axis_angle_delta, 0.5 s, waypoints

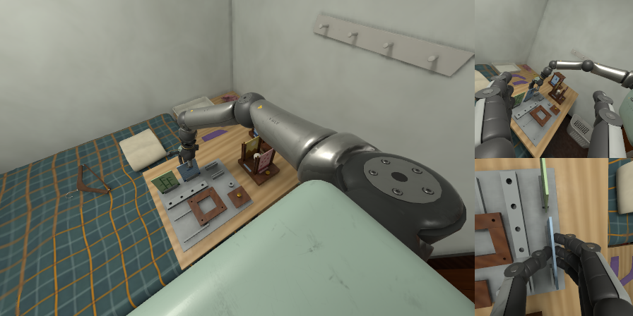R 672 -97 155, 13 24 -96, 99 -2 12, 0, tips 0 -10 145, 23 7 146, 0 6 147, -23 6 146. L 374 318 578, 51 -85 -9, -78 -51 38, 126, tips 0 76 145, 23 -74 147, 0 -74 147, -23 -74 147. Base. Head -35 53. Camera 116 -40 862, 49 -34 -80, -57 -82 0

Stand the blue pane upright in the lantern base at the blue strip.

right position: -0.1 -0.2 1.4; rotation: -0.10 0.11 0.99 0.3; thumb: 0.0 1.0 -0.4; index: 0.0 -0.5 -0.2; middle: 0.0 -0.7 -0.3; ring: 0.0 -0.5 -0.2
left position: 0.0 0.0 0.0; rotation: 0.76 -0.65 0.00 0.1
base: 0.0 0.0 0.0
head: 0.1 0.0
